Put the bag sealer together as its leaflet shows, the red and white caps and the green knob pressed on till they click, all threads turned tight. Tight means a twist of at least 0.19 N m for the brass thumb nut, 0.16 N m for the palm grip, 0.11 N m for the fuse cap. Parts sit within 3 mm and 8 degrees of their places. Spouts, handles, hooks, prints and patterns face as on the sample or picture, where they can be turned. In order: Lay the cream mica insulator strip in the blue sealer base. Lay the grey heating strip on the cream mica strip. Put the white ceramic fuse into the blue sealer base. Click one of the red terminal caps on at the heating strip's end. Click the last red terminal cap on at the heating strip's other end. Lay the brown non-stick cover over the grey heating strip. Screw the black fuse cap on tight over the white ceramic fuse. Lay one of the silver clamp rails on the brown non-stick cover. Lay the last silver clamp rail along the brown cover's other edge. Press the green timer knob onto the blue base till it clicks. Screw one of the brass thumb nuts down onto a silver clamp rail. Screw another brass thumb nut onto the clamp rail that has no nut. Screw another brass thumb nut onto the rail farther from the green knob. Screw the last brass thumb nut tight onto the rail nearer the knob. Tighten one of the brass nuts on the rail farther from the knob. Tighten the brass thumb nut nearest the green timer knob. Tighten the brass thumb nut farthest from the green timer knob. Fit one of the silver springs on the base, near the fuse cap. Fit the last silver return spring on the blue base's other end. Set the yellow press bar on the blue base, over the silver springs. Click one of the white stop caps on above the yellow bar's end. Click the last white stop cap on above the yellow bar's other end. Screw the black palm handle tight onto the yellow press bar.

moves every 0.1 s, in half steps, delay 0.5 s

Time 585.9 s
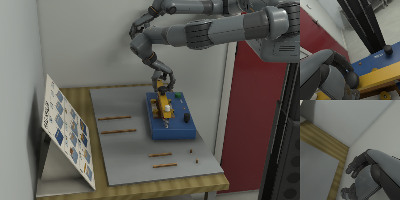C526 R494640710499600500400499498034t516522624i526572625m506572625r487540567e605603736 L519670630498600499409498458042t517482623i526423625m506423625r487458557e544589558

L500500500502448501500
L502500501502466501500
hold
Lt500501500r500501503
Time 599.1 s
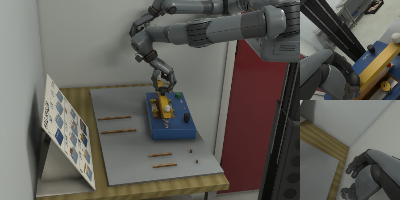C526 R494640710499600500400499498034t516522624i526572625m506572625r487540567e605603736 L520670630499600501401499512032t520477623i526428625m506429624r487458557e546591572

Lt498487497i500508498m500506498
Lt500501500i500499500m500501500
Lm500499500
Lt500501500i500498500m500498500
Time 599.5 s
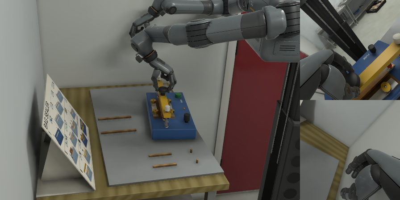C526 R494640710499600500400499498034t516522624i526572625m506572625r487540567e605603736 L520670630499600501400499510032t519477623i526428625m506429624r486457557e546591571

Lt499501500i500498500m500498500
Lt499503500i500497500m500497500
Lt498510500i501493500m500491500r500501504
Lt498514500i501489500m500485500r500502506
Lt498511500m500490500r500502508
Lt499505500
Lt499501500r500500504
Lr500500502
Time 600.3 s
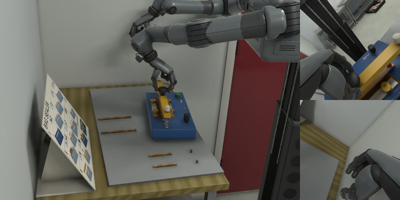C526 R494640710499600500400499498034t516522624i526572625m506572625r487540567e605603736 L520670630499600501401499511038t520480624i526425625m506426625r486457557e546591572

hold
Lr500500501
hold
hold
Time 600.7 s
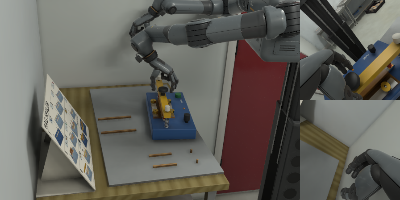C526 R494640710499600500400499498034t516522624i526572625m506572625r487540567e605603736 L520670630499600501401499511062t518493624i527414625m506414625r487460564e546591572

L501492498
L501480498
L502460496
L506442492
L516436474e489460447
L530440452e490460425
L542454436e497468411
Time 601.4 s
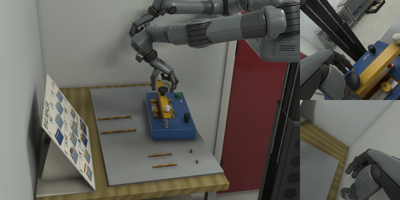C526 R494640710499600500400499498034t516522624i526572625m506572625r487540567e605603736 L520669630499600501401499511062t517493624i527414625m506414625r487459567e546591571

L546470428e505474406
L542486438e509484427
L530500454e509494451
L518506475
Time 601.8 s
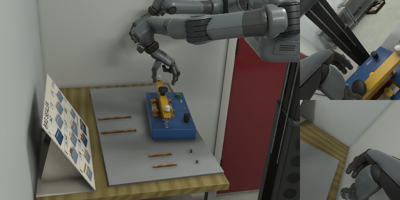C526 R494640710499600500400499498034t516522624i526572625m506572625r487540567e605603736 L521658628499600501401499511062t517493624i527414625m506414625r487459567e544585564

hold
L500500500
hold
hold
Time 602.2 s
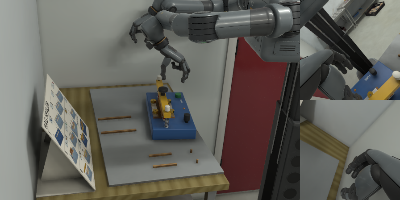C526 R494640710499600500400499498034t516522624i526572625m506572625r487540567e605603736 L530650614498600501401498511062t517493624i527414625m506414625r487459567e544579544

hold
hold
hold
hold
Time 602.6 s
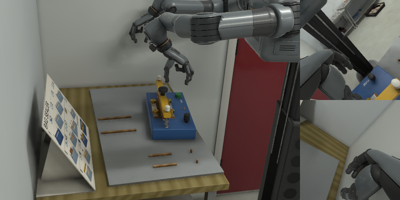C526 R494641710499600500400499498034t516522624i526572625m506572625r487540567e605603736 L533651610499600501401499511062t517493624i527414625m506414625r487459567e545579541

hold
hold
hold
hold
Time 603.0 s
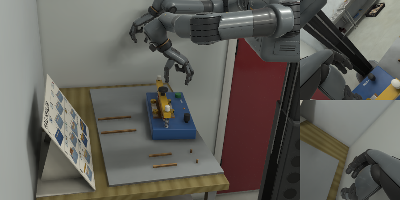C526 R494640710499600500400499498034t516522624i526572625m506572625r487540567e605603736 L533651610499600501401499511062t517493624i527414625m506414625r487459567e545579541

hold
hold
hold
hold
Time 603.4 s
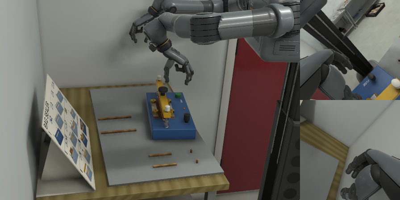C526 R494640710499600500400499498034t516522624i526572625m506572625r487540567e605603736 L533651610499600501401499511062t517493624i527414625m506414625r487459567e545579541

hold
hold
hold
hold
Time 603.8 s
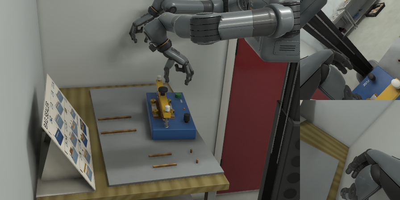C526 R494640710499600500400499498034t516522624i526572625m506572625r487540567e605603736 L533651610499600501401499511062t517493624i527414625m506414625r487459567e545579541

done
